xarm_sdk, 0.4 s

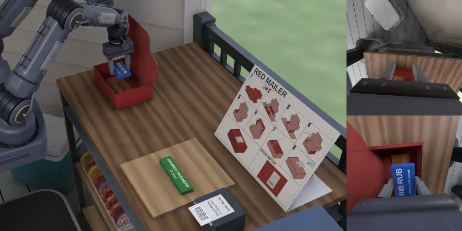R 515 -10 983, 0 0 -100, -100 -2 0, 57. L 549 258 1054, 0 0 -100, 100 0 0, 48. Base. Camera -73 -1542 2043, 37 69 -62, 88 -47 1
right.set_servo_cartesian([515.2, -9.7, 982.9, 180.0, 0.1, -89.0])
right.set_gripper_position(443)
left.set_servo_cartesian([548.8, 257.6, 1054.4, -180.0, 0.2, 89.9])
left.set_gripper_position(374)
base.move(0.0, 0.0, 0.0)

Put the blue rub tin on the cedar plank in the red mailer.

right.set_servo_cartesian([525.8, 15.6, 907.4, 180.1, 0.2, -89.0])
right.set_gripper_position(412)
left.set_servo_cartesian([548.8, 257.8, 1054.3, -179.9, 0.2, 89.9])
